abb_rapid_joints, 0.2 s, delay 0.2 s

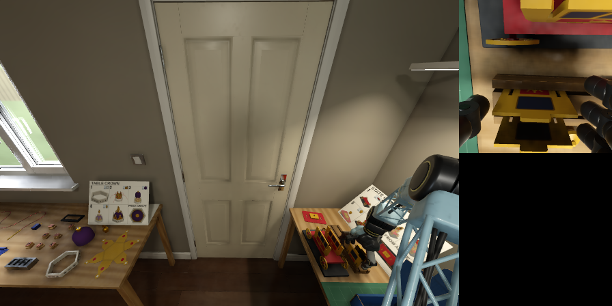R joints 28 45 1 102 1 32 -42, 660 -308 83, 2 1 -100, 97 24 2, 101, tips 0 -63 176, 30 61 178, 0 61 178, -30 61 178. Torso joints 543. Base. Camera 28 226 940, 85 23 -47, 25 -97 0
MoveAbsJ [28.0,45.0,0.6,102.0,1.1,32.2,-42.5], vmax, fine, tool0;
g_MoveTo 101.2;
Set_thumb [0.0,-63.5,175.7];
Set_index [30.3,60.8,178.1];
Set_middle [0.0,61.1,178.1];
Set_ring [-30.3,61.2,178.2];
Set_torso [542.7];
Set_base [0.0,0.0,0.0];

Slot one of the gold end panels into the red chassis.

g_MoveTo 88.8;
Set_thumb [0.0,-55.6,175.7];
Set_index [30.3,55.8,178.1];
Set_middle [0.0,56.1,178.1];
Set_ring [-30.3,56.2,178.2];
Set_base [0.1,0.0,0.0];
